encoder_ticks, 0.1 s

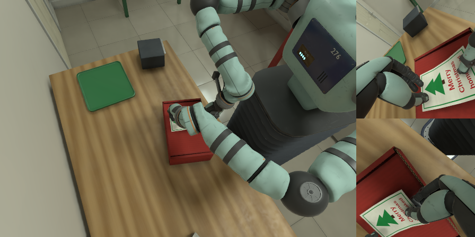R joints 88 29 -95 114 -154 93 85, 425 -19 100, 88 -2 -47, -47 3 -88, 0, tips 13 34 104, 18 43 105, 4 43 105. L joints 73 35 -70 85 100 -58 3, 505 -16 112, 0 0 -100, -30 95 0, 12, tips 13 -27 105, 18 -52 105, 3 -52 105. Torso joints 301. Base. Camera 628 311 759, -17 -45 -87, -96 28 5
3049,2379,971,3341,293,3108,3018,0,13,34,104,18,43,105,4,43,105,2879,2445,1256,3013,3182,1391,2079,12,13,-27,105,18,-52,105,3,-52,105,301,0,0,2048

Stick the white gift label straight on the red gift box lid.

3049,2379,971,3341,294,3108,3018,0,14,44,100,17,37,102,4,40,103,2866,2415,1250,2983,3157,1410,2069,12,13,-26,105,18,-52,106,3,-52,105,301,0,0,2048
